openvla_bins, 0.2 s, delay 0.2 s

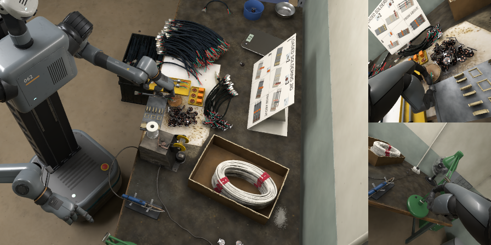R -389 339 1388, 19 63 75, 86 26 -44, 0, tips 35 77 94, 30 110 120, 6 40 64, -13 37 60. L -98 -131 1906, -17 53 83, -99 -7 -16, 4, tips 17 -31 108, 25 -56 110, 6 -45 64, -14 -43 57. Base. Camera 2322, 4 -54 -84

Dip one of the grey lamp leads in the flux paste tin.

128 128 128 128 128 128 0 128 128 128 128 128 128 128 128 128 128 128 128 128 130 131 121 127 128 0 128 128 128 128 128 128 128 128 128 128 128 128 128 128 128
